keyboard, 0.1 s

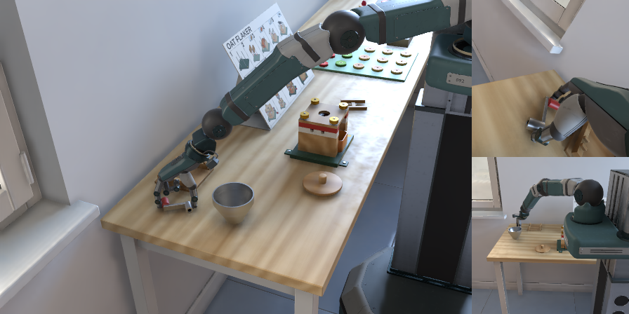R -190 834 1080, -1 99 -14, -100 0 4, 48, tips 16 4 125, 15 90 125, 6 45 63. Base. Camera 849, -3 54 84, 100 5 0

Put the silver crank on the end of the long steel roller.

> w1 k2 e2 x15
